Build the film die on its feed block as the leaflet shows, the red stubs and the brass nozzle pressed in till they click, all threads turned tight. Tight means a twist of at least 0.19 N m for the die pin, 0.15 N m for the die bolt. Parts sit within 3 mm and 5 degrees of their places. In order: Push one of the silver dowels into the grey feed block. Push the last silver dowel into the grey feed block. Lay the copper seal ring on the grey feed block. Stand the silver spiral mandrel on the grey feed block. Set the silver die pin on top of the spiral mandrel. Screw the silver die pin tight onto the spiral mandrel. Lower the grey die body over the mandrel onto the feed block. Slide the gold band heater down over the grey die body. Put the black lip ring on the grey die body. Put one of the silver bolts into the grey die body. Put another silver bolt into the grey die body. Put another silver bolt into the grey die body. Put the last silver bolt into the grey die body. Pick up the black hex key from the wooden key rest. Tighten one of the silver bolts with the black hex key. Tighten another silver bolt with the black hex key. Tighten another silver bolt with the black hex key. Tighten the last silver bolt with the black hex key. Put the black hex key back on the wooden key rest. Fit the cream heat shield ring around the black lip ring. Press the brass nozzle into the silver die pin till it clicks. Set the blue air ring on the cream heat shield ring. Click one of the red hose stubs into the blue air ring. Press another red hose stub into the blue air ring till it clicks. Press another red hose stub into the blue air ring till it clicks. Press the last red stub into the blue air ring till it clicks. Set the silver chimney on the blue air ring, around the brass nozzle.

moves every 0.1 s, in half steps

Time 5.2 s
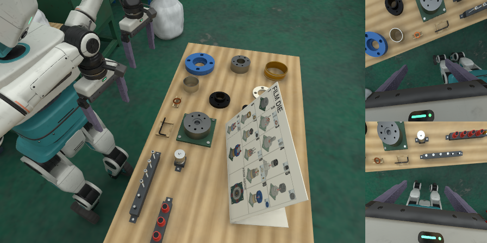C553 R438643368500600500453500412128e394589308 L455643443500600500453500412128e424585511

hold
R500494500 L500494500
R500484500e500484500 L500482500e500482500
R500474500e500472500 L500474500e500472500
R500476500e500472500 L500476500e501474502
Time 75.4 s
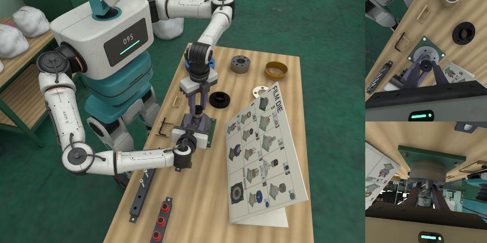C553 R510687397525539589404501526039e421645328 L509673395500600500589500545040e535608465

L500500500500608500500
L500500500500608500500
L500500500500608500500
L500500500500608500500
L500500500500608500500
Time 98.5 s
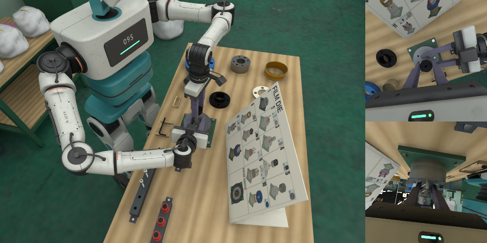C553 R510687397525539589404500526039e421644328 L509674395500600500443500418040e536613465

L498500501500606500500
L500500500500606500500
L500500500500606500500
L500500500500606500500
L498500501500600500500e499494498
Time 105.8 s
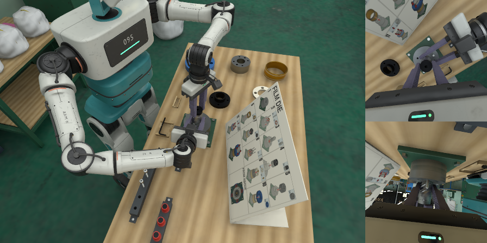C553 R510687397525539589404500527039e421644327 L509675395500600500431500428039e536613465

L498500501500606500500
L500500500500608500500
L499500498500604500500
L499500498500566500500
L499500498500528500500
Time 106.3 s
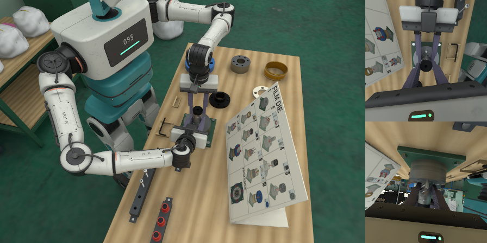C553 R510687397526539588404500528039e420644327 L509675395500600500401500512040e536614465

hold
hold
R500500500500496500521 L498500501500504500514
hold
hold
hold
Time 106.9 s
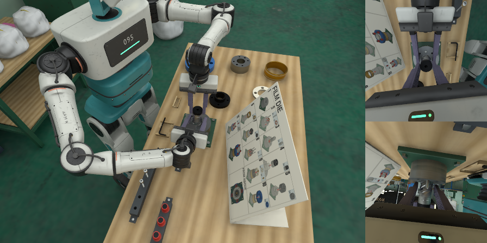C553 R510687397526539588404500528060e420644327 L509675395500600500401500515048e536614464

hold
L502500499
R498498497 L502496499
R492490479 L500480500
R487482459 L500462500
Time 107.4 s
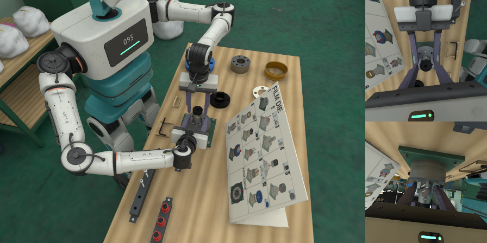C553 R510687396525539589404500527060e420644327 L509674395500600500401500516054e536614464

R478480448496500500500 L498450501
R466484448488500503500 L498448504
R452488452478500506500 L492464519
R439494453468498510500 L488482531
R433496454464498510500 L492494521
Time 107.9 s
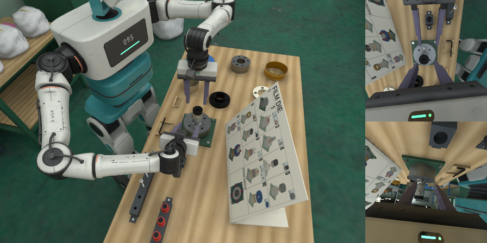C553 R499683382523553581404501527060e409635321 L508663398500600500401500516054e536609466

R431498455462500511500 L498498508
R430498453462500511500e450442486
R429496452462498511500
R429494452463498513500
R429496452463500513500
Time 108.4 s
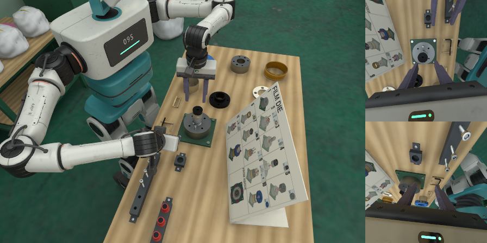C553 R482682370517578560404501527060e395621317 L507662399500600500401500516054e536608467

R429494452462500511500
R429494452462498511500
R429494452463498513500
R431492451465500512500
R431490451465500512500
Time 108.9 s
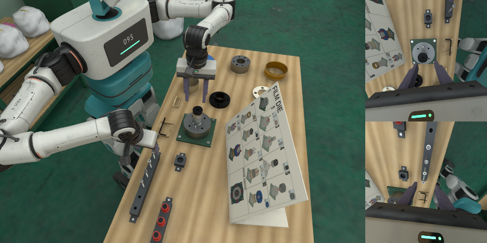C553 R461680355508596526404501527060e382614318 L507662399500600500401500516054e536608467

R430490453463500513500e464482505
R438492458467500511500e469482507
R451492464473500509500e477490504 L500500500e500492504
R471496478485500506500 Le500490504
hold
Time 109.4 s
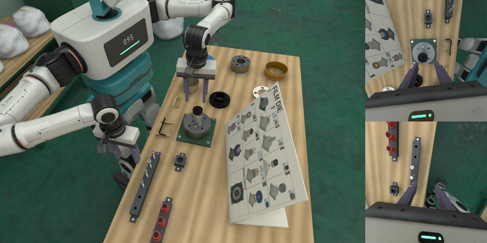C553 R446677345501600501404501527060e375611320 L507662399500600500401500516054e536607467

R500500500
hold
hold
hold
B500500505
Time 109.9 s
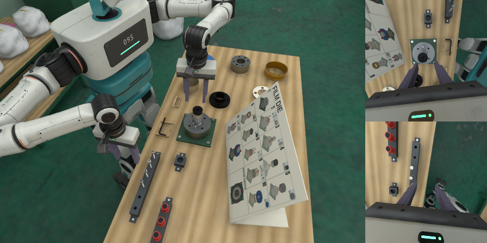C553 R446677345500600500404500527060e375611320 L507662399500600500401500516054e536607467

B500500519
B500500537
R504500502500498500500 B500500549
L502500503 B500500550
L501500502 B500500540
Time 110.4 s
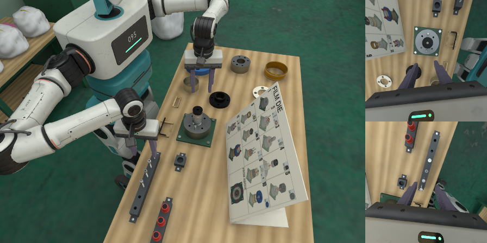C553 R460678350500600500401500513060e394611315 L514662412500600500400500502054e533607483

B500500522
hold
R496500498 L498500497
hold
R500500500
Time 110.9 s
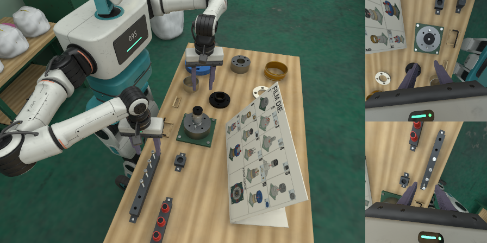C553 R464677351500600500400500509060e398612314 L515662415500600500400500499054e532607487

hold
hold
L502500503500498500540
L515506521500490500540
L531512544500480500540
L546516566500472500540
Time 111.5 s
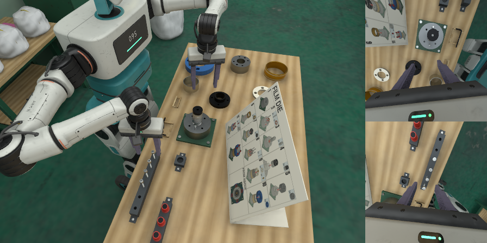C553 R464678351500600500400500509060e398612314 L518664420500600500400500491086e532608493

L553518578500466500540
L558518582500464500524
L558518582500464500500
L555520581500464500500
L555520581502464499500
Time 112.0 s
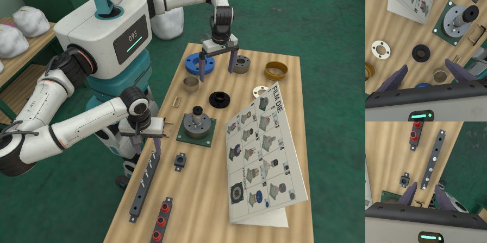C553 R464678351500600500400500509060e398612314 L533669442500600499409500459128e531613516

L557518580503464501500
L557518580501464502500e477502567
L558520582500464500500
L558518582502464499500
L555518581502464499500
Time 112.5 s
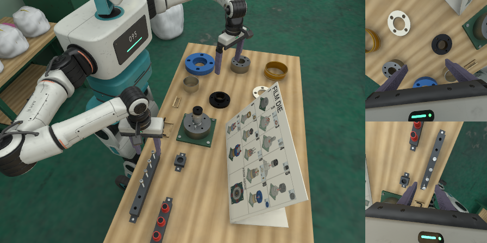C553 R464678351500600500400500509060e398612314 L549674464499600500428500430128e525615535

L555520581502466499500
L557520580499466498500
L558518582499464498500
L558518582502464499500
L556520578502464499500
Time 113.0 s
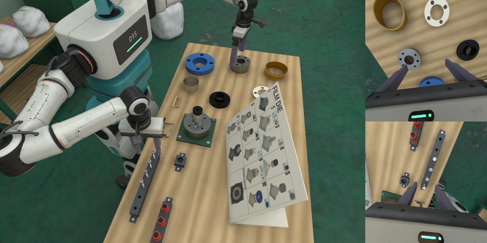C553 R464678351500600500400500509060e398612314 L564679486500600500455500411128e519618546

L549528571502468499500
L542534559500474500500
L525544534500484500500
L510550513
L501534502
